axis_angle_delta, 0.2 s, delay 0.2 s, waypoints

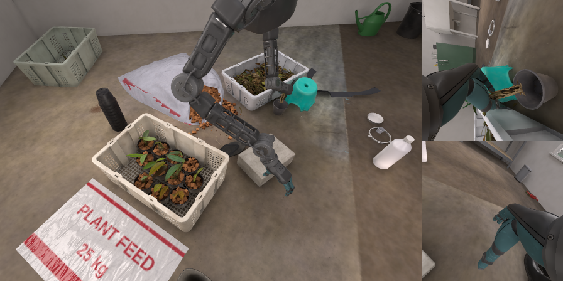R 366 -353 288, 0 0 -100, 100 0 0, 96, tips 15 -12 123, 21 106 124, 4 106 125, -13 107 122. L 75 354 169, -29 62 -73, -91 -43 -1, 10, tips 15 -28 124, 15 -62 125, 7 -44 70, -10 -41 63. Base. Camera 406 -860 1130, -38 47 -79, 78 63 0

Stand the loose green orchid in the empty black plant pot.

right position: 0.0 0.0 0.0
left position: 0.0 -0.1 -6.0; rotation: -0.95 0.09 0.29 0.2; gripper: 0.0; thumb: -0.1 -0.3 0.0; index: 0.0 0.3 -0.1; middle: 0.0 0.0 0.0; ring: 0.0 0.0 -0.1
base: 0.0 0.0 0.0
